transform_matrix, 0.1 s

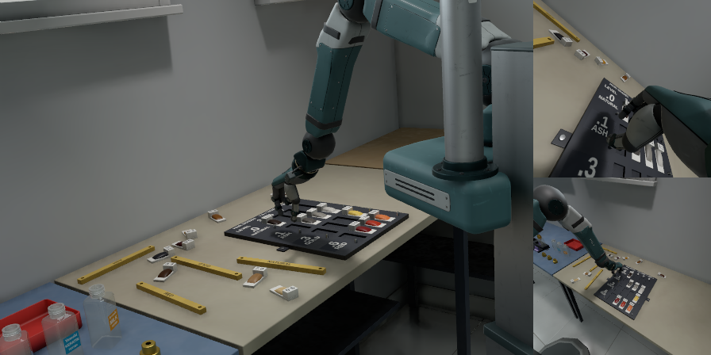R 642 191 69, 9 2 -100, 95 30 9, 21, tips 15 22 124, 15 72 125, 6 43 74. Base. Camera -780 707 582, 92 -30 -26, -34 -93 -11
matrix: -0.301 0.950 0.089 0.642 0.954 0.301 0.017 0.191 -0.011 0.090 -0.996 0.069; gripper: 0.021; thumb: 0.015 0.022 0.124; index: 0.015 0.072 0.125; middle: 0.006 0.043 0.074
base: 0.000 0.000 0.000

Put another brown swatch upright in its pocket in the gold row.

matrix: -0.232 0.971 0.059 0.639 0.965 0.222 0.139 0.249 0.122 0.090 -0.989 0.068; thumb: 0.015 0.021 0.124
